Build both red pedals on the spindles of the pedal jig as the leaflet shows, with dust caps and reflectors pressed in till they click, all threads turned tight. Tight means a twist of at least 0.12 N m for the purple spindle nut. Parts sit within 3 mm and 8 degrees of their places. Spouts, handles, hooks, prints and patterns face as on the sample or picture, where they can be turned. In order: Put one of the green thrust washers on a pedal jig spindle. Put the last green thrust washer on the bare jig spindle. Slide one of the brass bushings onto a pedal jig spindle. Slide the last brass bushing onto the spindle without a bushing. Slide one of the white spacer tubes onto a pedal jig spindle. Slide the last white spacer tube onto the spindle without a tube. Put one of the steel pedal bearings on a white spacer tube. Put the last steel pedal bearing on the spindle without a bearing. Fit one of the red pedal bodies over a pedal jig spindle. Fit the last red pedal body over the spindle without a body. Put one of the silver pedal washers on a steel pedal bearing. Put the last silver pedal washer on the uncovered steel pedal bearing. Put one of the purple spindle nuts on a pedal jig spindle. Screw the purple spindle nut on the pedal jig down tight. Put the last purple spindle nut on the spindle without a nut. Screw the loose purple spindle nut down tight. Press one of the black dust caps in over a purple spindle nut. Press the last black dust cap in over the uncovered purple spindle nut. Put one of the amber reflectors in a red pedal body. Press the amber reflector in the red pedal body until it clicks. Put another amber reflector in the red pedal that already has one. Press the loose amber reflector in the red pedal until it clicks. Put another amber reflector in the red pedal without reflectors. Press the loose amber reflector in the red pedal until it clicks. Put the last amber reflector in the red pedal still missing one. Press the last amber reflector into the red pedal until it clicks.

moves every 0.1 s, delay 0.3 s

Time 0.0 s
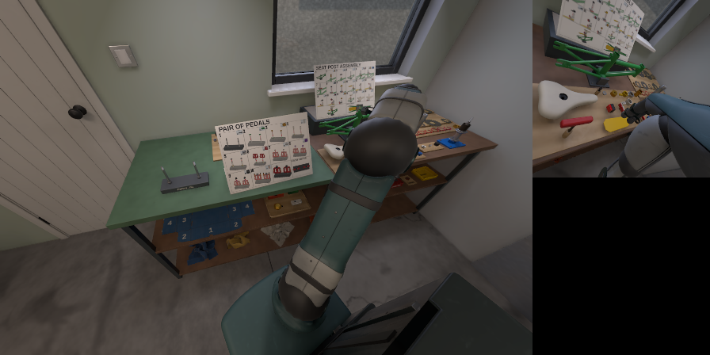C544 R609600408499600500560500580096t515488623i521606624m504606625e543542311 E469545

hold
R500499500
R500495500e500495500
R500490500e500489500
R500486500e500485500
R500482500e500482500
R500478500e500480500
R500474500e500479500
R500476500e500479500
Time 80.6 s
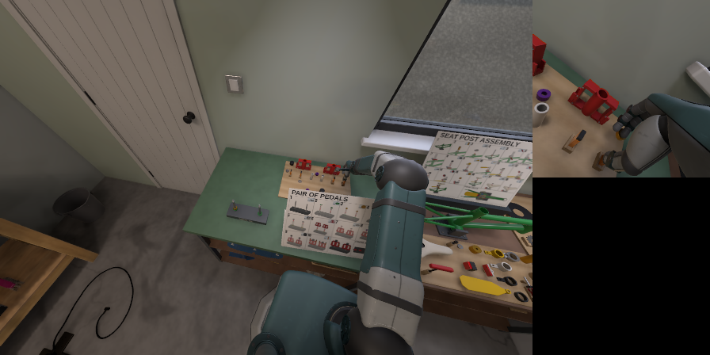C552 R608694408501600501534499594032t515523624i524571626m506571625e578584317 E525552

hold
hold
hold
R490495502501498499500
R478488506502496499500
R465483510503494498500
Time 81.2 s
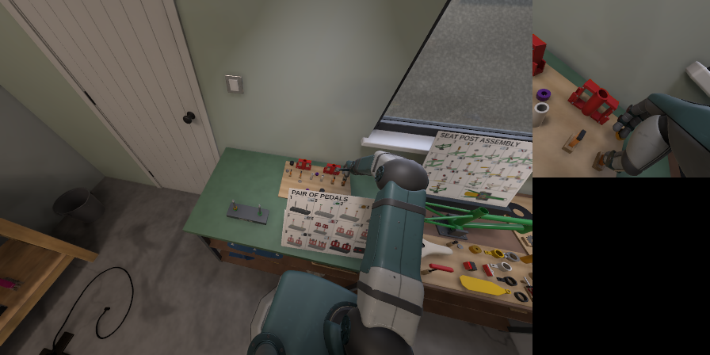C552 R608694408501600501534499594032t515523624i524571626m506570625e578584317 E525552

R456483514504492498500m500501500
R453488521504491498500
R454498526503490498500
R461512532502492499500
R474523533501495500500
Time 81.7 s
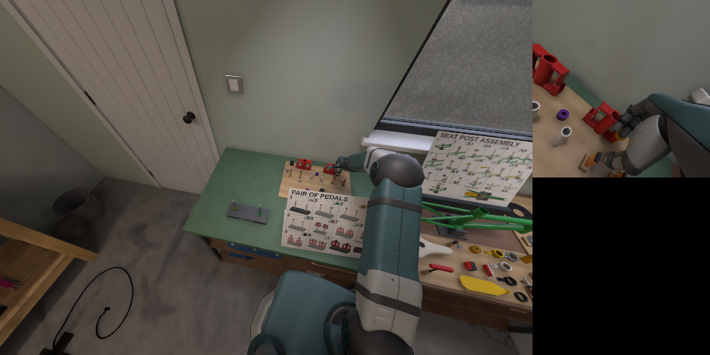C552 R594688412503600506525493597032t515523624i524571626m507570625e572579317 E525552

R501528525499500501500
R525526514498505502500
R532518505498507502500m500499500
R525510500498505502500
R514504499499503501500
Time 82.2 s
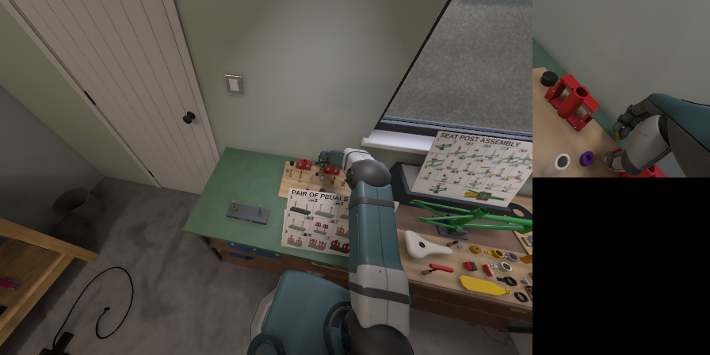C552 R579695427503600508514492599033t515523624i524571626m507571625e566593323 E525552

hold
hold
hold
hold
hold
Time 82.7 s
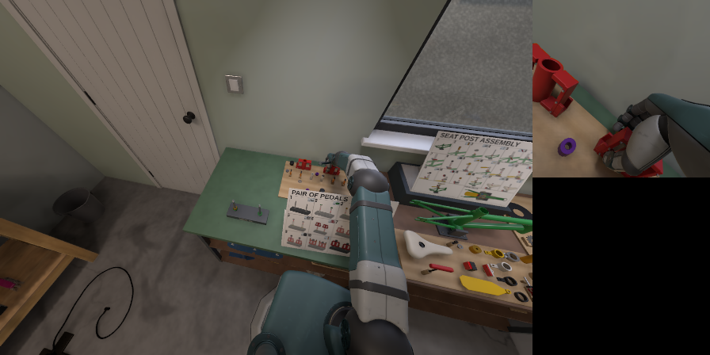C552 R589701429501600505522495597032t515523624i524571626m507570625e570602325 E525552

hold
R500491500m499500500
R500481500
R500475500
R500475499
R498476496
R494478492499499500500m501500500
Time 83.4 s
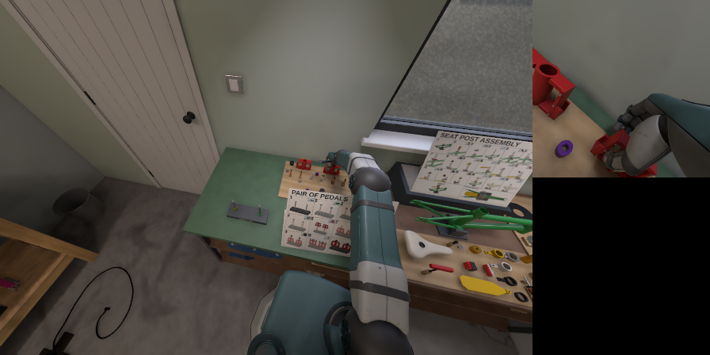C552 R589697429501600505522495597032t515523624i524571626m506570625e570599324 E525552

R487482484498497500500
R481487476497496499500m501501500
R478495472496496500500
R477503471496496500500
R478510471496496500500
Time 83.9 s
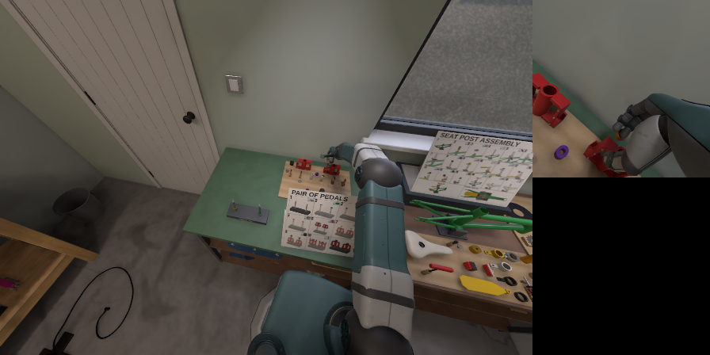C552 R587685425501600504520496598032t515523624i524571626m506570625e568586321 E525552

R479514472495496500500
R479516473495496500500
R481519474495497500500m500499499
R483523475495497500500
R485524477496497500500
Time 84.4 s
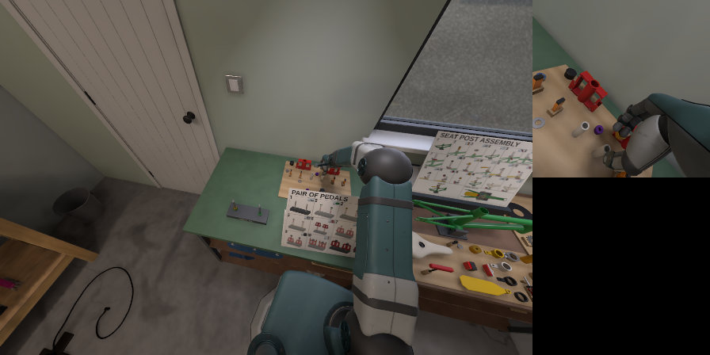C552 R575687409502600497513503599033t515523624i524571626m507571625e563575316 E525552

R488524481496497500500
R492521485497498500500m500500501
R495516491498499500500
R498512497m499500501
R499510500
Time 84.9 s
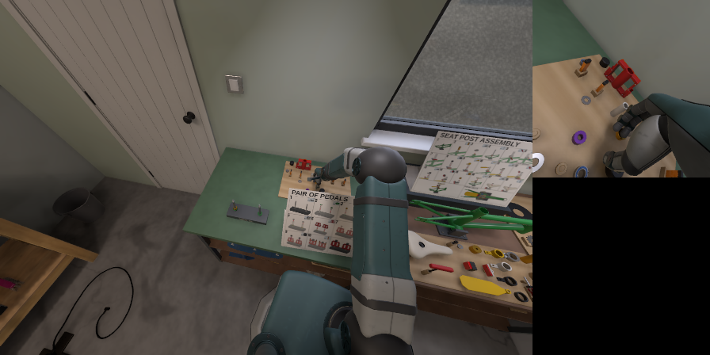C552 R567699395503599489506510599032t515523624i524571626m507570624e560575317 E525552

R500509500499501501500
R500504501495504503500
R500500502491506504500
R500499503488504503500
R500499503487502502500m501501500
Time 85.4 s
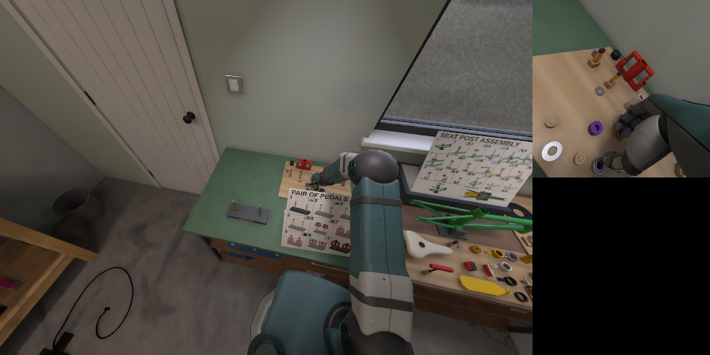C552 R565706393502599487506513599032t515523624i524571626m506571626e560579319 E525552

R500499503486501502500
R501499503486500502500
R500499502487500502500
R500500501488500502500
R500500501491500501500
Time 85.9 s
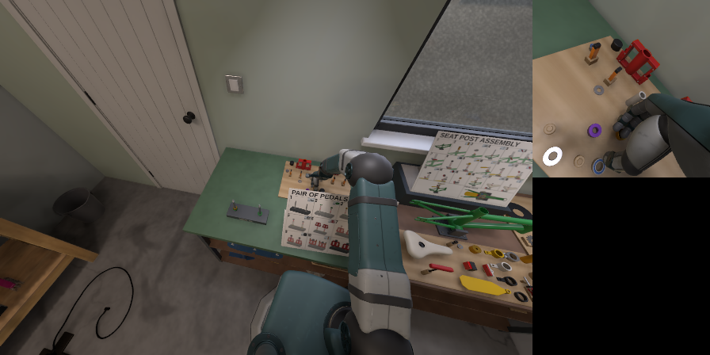C552 R565705394496594467511534594032t515523624i524571626m506571625e561584321 E525552

R500500500
R499499499498499500500
R499498499
R500498500
hold
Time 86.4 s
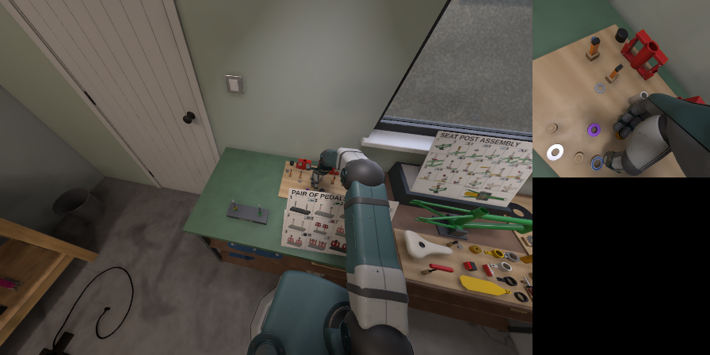C552 R565704394494587451510549586033t515523624i524571626m507571625e561591324 E525552

Rm500499500
hold
hold
R500491500500501500500
R502482500
R507479501502505500500
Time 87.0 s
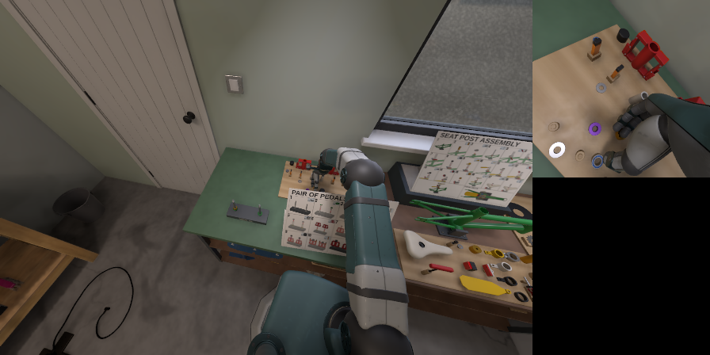C552 R565703394494587450510550586032t515523624i524571626m507571625e561591324 E525552

R513481501503510501500m499500500
R519485502504514501500
R522489503505516501500
R523492502506517501500
R523492503506517501500
